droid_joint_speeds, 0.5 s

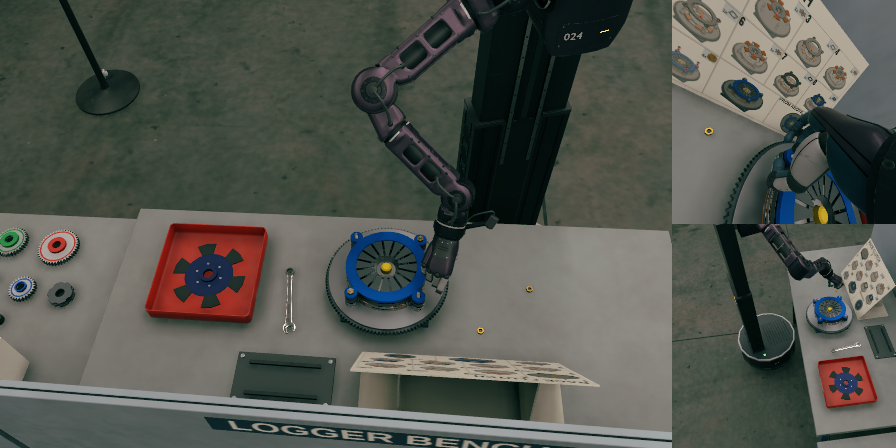R joints 25 65 -66 103 12 -58 96, 416 -345 982, 0 0 -100, 85 -53 0, 14, tips 14 20 90, 15 58 91, 6 36 62, -8 34 55, -18 33 50. Torso joints 926. Base. Camera 1072 -592 2170, -58 3 -81, 16 98 -7

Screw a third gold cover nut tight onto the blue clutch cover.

[0.10, -0.65, -0.02, -0.73, -0.15, 0.06, -0.05, 0.82, 0.000, 0.000, 0.000, 0.000, 0.000, 0.000, 0.000, 0.000, 0.000, 0.000, 0.000, 0.000, 0.000, 0.000, 0.000, 0.000, 0.000, 0.000, 0.000]
